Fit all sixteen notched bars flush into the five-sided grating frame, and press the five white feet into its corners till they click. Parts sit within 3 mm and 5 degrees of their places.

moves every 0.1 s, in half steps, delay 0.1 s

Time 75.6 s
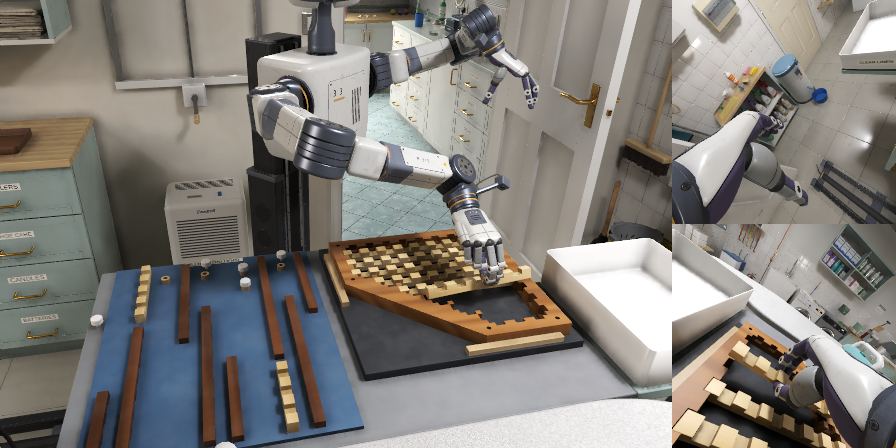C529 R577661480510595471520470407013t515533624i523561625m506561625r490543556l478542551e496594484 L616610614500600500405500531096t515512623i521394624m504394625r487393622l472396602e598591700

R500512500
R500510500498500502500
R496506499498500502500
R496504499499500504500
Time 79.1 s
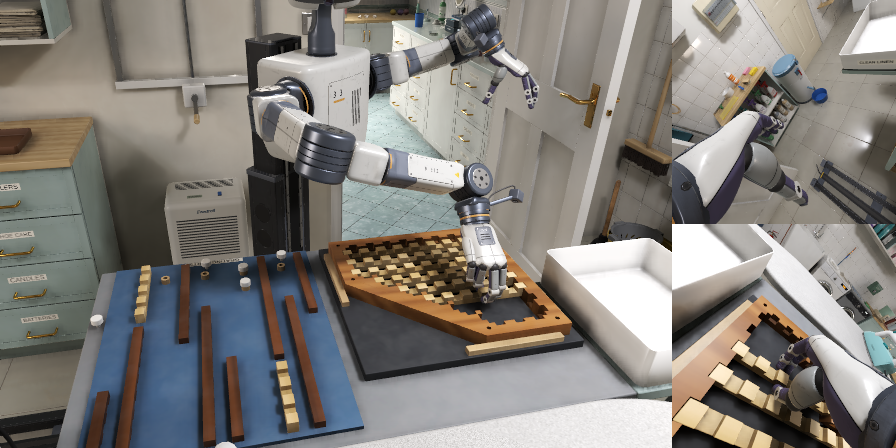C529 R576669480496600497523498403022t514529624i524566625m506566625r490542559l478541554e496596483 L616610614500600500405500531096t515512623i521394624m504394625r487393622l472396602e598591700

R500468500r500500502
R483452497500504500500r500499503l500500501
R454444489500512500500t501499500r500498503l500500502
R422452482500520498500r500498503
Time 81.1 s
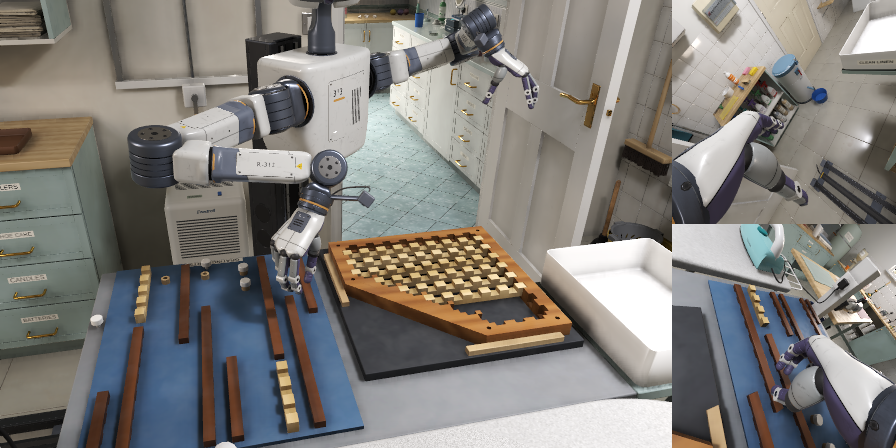C529 R478657469499600500438499421024t515527624i524566625m506566625r490540566l479539560e412602493 L616610614500600499405500531096t515512623i521394624m504394625r487393622l472396602e598591700

R381502513500530500500e412526581
R383502515500530500500e418510586
R383500517500530502500e427484587
R385500518500530500500e432466592
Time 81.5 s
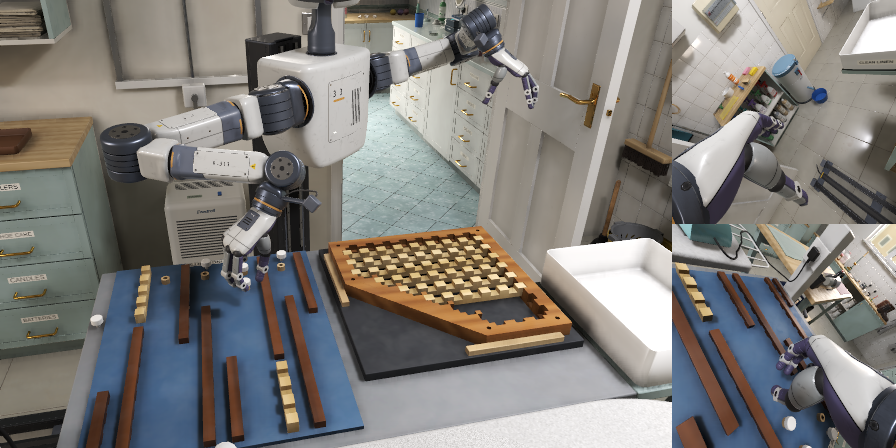C529 R457657471499600500425500434024t515527624i524566625m506566625r490540566l479539560e398606506 L616610614500600499405500531096t515512623i521394624m504394625r487393622l472396602e598591700

R384500521500530500500e440446595 Le500498498
R384500523500530500500e449428597
R383498527500530500500e458434602
R385500528500530500500
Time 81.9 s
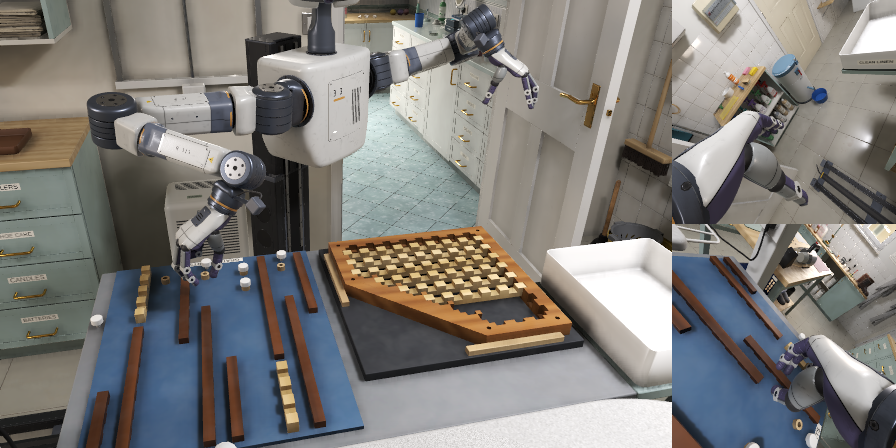C529 R430657477500600501411500454024t515527624i524566625m506566625r490540566l479539560e384592531 L616610614500600500405500531096t515512623i521394624m504394625r487393622l472396602e598591700

R385502530498530500500
R389512530500528500500
R399524526500526500500e486494575
R420536521500520500500e490504554
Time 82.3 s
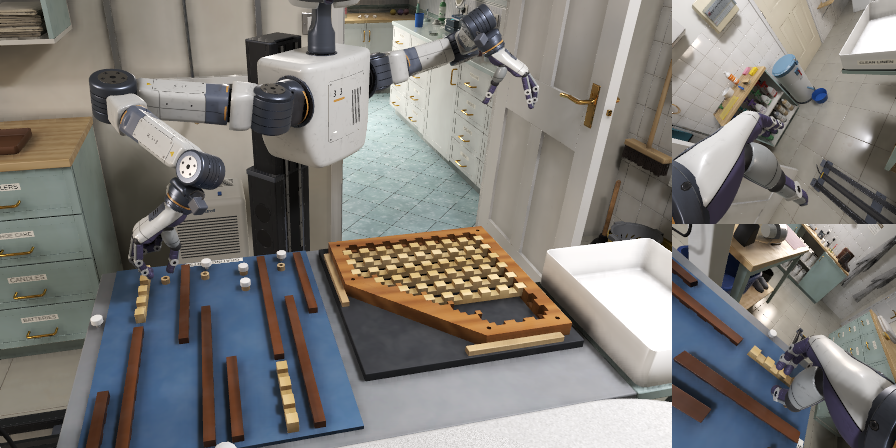C529 R410659482500600500405500470024t515527624i524566625m506566625r490540566l479539560e380589546 L616610614500600499405500531096t515512623i521394624m504394625r487393622l472396602e598591700

R454542513500512500500
R479534505
R494516501500502502500
hold
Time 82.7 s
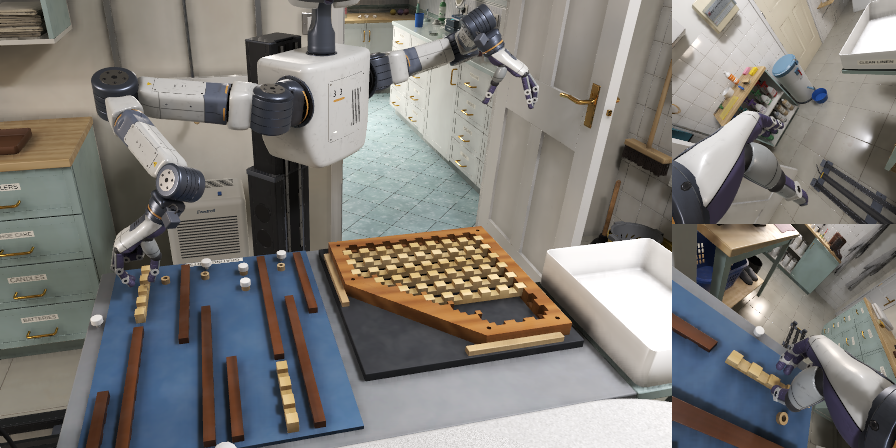C529 R401666484500600500402500478024t515527624i524566625m506566625r490540566l479539560e379590552 L616610614500600500405500531096t515512623i521394624m504394625r487393622l472396602e598591700

hold
R500514502
R500526502
R502534502500498498500
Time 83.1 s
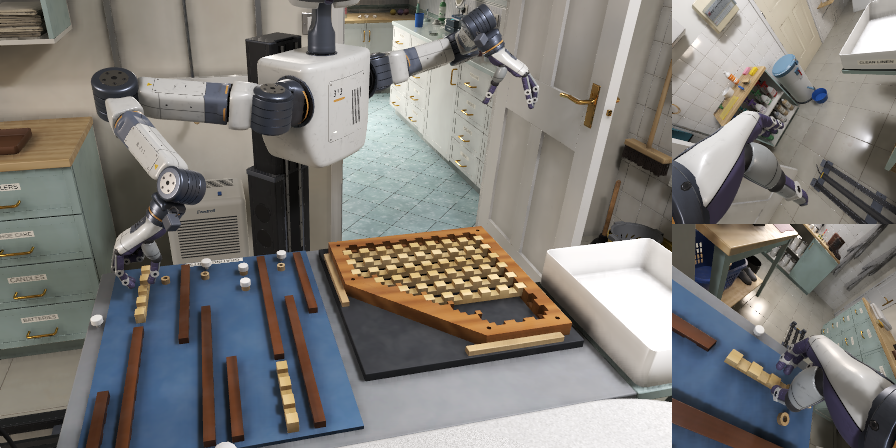C529 R401668484500600500402500478024t515527624i524566625m506566625r490540566l479539560e379590551 L616610614500600500405500531096t515512623i521394624m504394625r487393622l472396602e598591700

R502530500t500504500i500497500m500495500
R500520500
Ri500496500m500495500
Rt500503501i500496501m500496500
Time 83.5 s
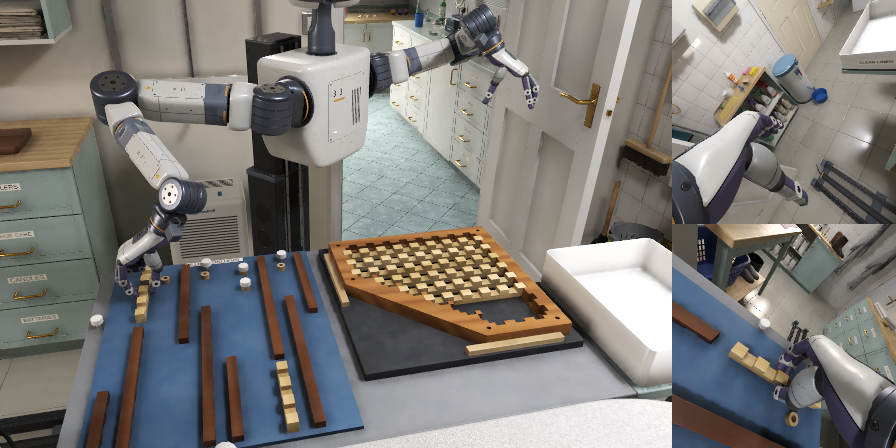C529 R401673484500600500403501477017t515531624i524563625m506562626r490540566l479539560e379591550 L616610614500600500405500531096t515512623i521394624m504394625r487393622l472396602e598591700

R500500500t500499500i500501500m500499499
Rt500507498i499498499m500496498r500500499l500500499
Rt501514495i499495498m500493497r500500497l500500497
Rt502519493i499492497m500491496
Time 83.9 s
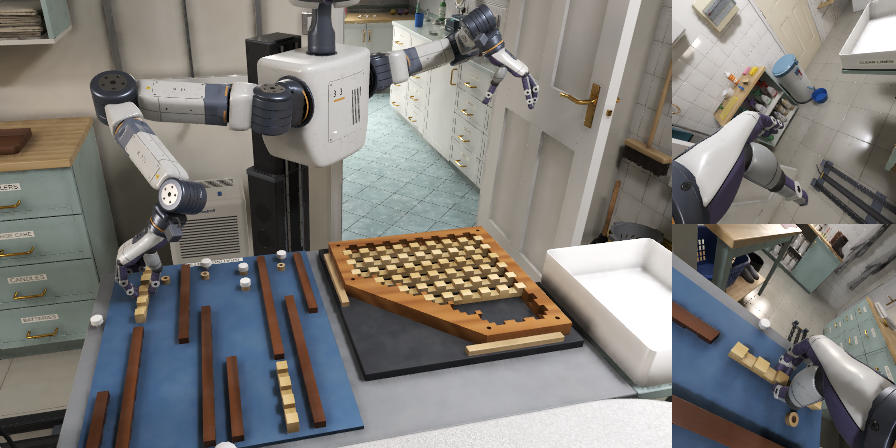C529 R401673484500600500403501477015t515531624i523562625m506561625r490540565l479539559e379591550 L616610614500600500405500531096t515512623i521394624m504394625r487393622l472396602e598591700

R500488500r500500497
R500470500t501517494i499491497m499490496r500500497l501501498
R508446499498498502500l501501498e499490516
R521424495498496502500r500500497l501501498
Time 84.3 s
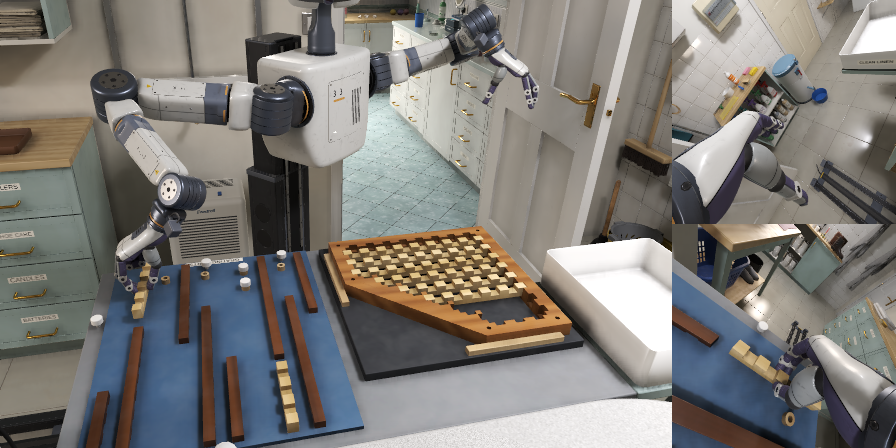C529 R402667484500600500403500477013t516533623i524561625m506560625r490540561l479540555e379590552 L616610614500600500405500531096t515512623i521394624m504394625r487393622l472396602e598591700

R548424484498490502500r500500497l500500498
R576440472498482502500
R600468464498476502500r500501498l500500498
R609484460496472503500e523494403
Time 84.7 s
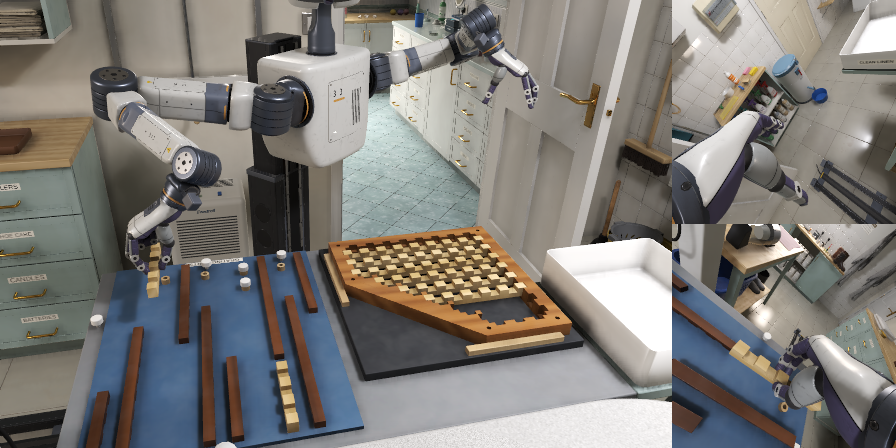C529 R413655480499600498405498468013t516533624i524561625m506560625r490540559l479540553e379588548 L616610614500600500405500531096t515512623i521394624m504394625r487393622l472396602e598591700

R609496462496472503500e536492393
R612500464496472503500r499501499l500501499
R612500466496474503500
R612500468494474503500
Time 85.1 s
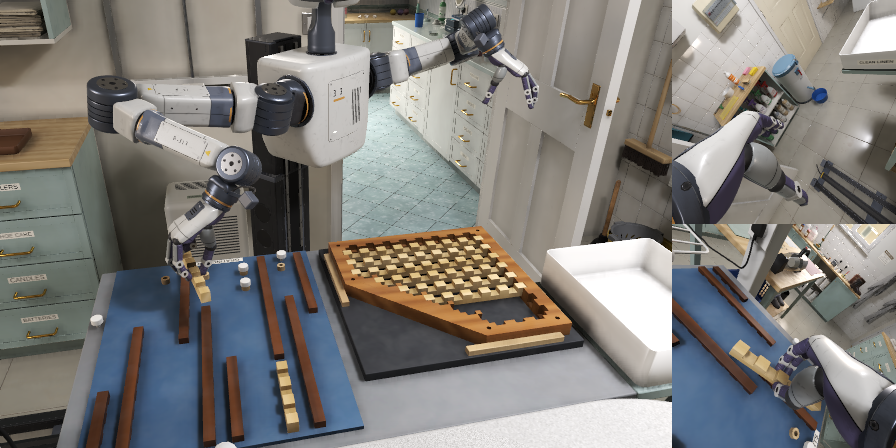C529 R438654472497600495414495449013t516533624i524561625m506560625r490541557l478541552e388589522 L616610614500600500405500531096t515512623i521394624m504394625r487393622l472396602e598591700

R613500470494472503500r500501499l500501499
R613500474494472503500
R614500476494472503500
R614500478494472503500
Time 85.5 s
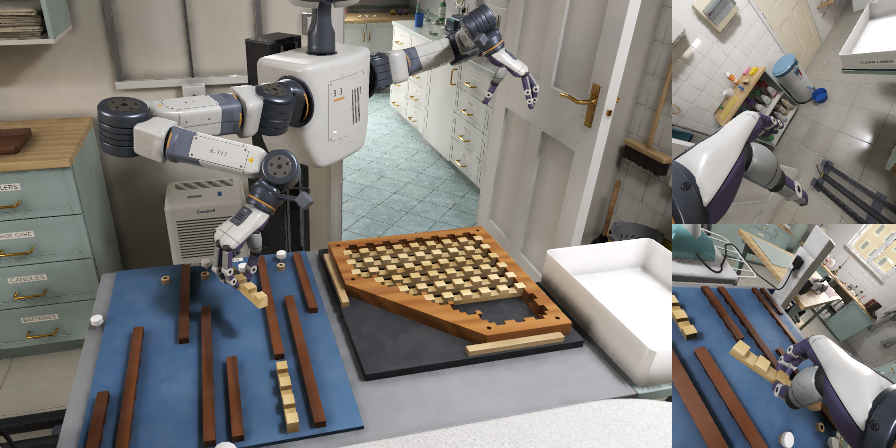C529 R461654466496599490426490433013t516533624i524561625m506560625r490542556l478542551e402594502 L616610614500600500405500531096t515512623i521394624m504394625r487393622l472396602e598591700

R615500482496472503500
R613500484496472503500
R615500486494470501500
R616500488494470501500
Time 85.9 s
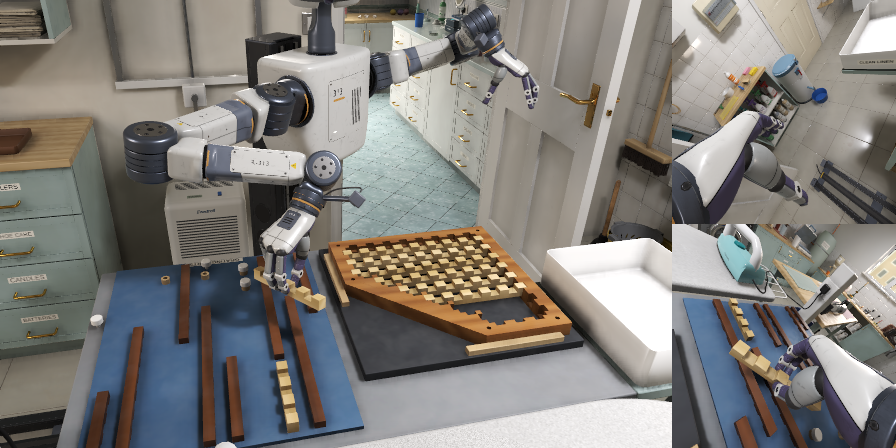C529 R484654463496599487441487420013t516533624i524561625m506560625r490542556l478542551e419601488 L616610614500600500405500531096t515512623i521394624m504394625r487393622l472396602e598591700

R616500492494470501500e592526455
R614500494494470501500e593518463
R615498496492472501500e588516468
R615500500494470501500e593516475
